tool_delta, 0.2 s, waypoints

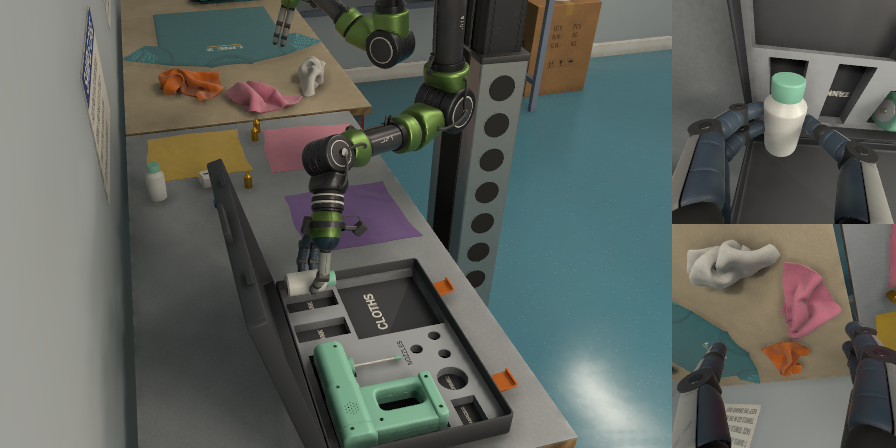R -155 640 2017, -24 94 24, -15 21 -97, 126, tips 0 -75 146, 12 74 147, -12 74 147. L -48 803 1012, -23 97 -6, 26 0 -96, 37, tips 0 27 145, 12 -27 146, -12 -27 146. Base. Camera 884, 0 56 83, 100 0 0

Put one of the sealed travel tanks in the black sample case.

R500500500500500501500 L502500506500500500485t500479493i500518494m500517494
